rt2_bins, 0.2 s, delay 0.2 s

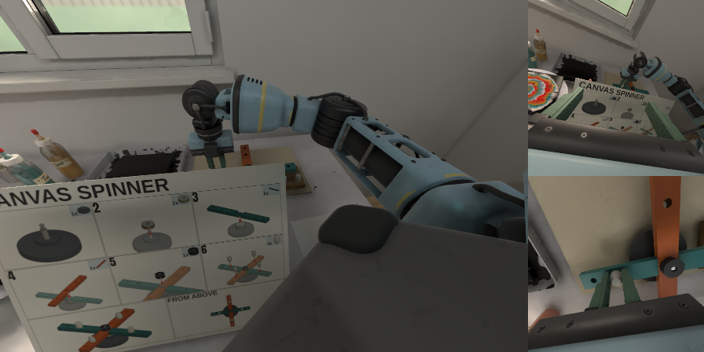R 594 -238 79, -1 1 -100, -56 -83 0, 20. L 432 126 351, 57 -72 -39, -70 -68 21, 110. Base. Head -43 43. Camera 200 -57 431, 53 -51 -68, -69 -73 0

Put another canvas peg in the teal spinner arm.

0 128 128 130 128 128 128 178 128 128 128 128 128 128 0 128 128 128 128 128
